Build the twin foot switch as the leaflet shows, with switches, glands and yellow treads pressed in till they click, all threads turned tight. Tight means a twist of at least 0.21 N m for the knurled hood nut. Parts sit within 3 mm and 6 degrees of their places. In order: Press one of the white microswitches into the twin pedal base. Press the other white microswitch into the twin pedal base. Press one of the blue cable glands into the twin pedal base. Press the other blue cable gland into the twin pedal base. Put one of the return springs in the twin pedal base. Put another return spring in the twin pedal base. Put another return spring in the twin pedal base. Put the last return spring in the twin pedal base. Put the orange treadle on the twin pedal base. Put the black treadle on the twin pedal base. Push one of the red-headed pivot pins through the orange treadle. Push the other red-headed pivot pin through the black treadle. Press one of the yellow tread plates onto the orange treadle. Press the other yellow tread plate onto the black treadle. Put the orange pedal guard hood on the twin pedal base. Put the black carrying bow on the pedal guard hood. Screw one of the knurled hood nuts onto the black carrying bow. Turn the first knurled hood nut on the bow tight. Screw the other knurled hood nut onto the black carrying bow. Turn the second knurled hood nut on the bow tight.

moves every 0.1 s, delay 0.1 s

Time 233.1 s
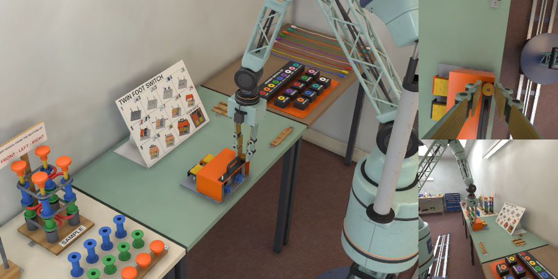C536 R542829677500600500582500442032e582634663

R501500501
R507500508
R511500514
R505500510
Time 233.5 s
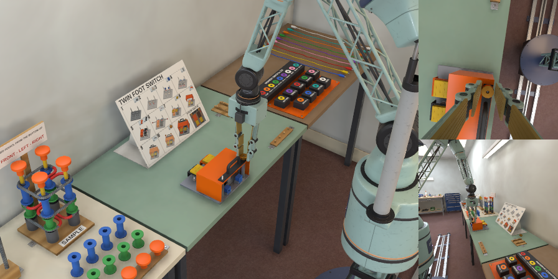C536 R544829680500600500582500442032e584634665

R494500499
R486500487
R484500480
R487500481
